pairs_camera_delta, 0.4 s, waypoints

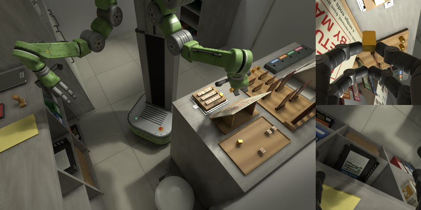R -498 -54 832, 4 60 80, 89 34 -30, 126, tips 18 -74 147, 18 74 147, -18 74 147, -18 -74 147. L 377 -86 770, 43 25 87, -20 -91 36, 13, tips 19 15 146, 18 -14 146, -18 -7 144, -18 7 144. Base. Camera 736, -4 -60 -80

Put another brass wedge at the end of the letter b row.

R: position x=-1 y=+0 z=+0 rotation rx=-0.1 ry=+0.0 rz=+0.0 | L: position x=-42 y=-36 z=+91 rotation rx=-11.7 ry=-5.3 rz=-13.3 grip=-13 thumb thumb_x=+0 thumb_y=-9 thumb_z=-3 index index_x=+0 index_y=+13 index_z=-5 middle middle_x=+0 middle_y=+4 middle_z=-2 ring ring_x=+0 ring_y=-4 ring_z=-2 | base forward=+0 left=+0 turn_left=+0.0
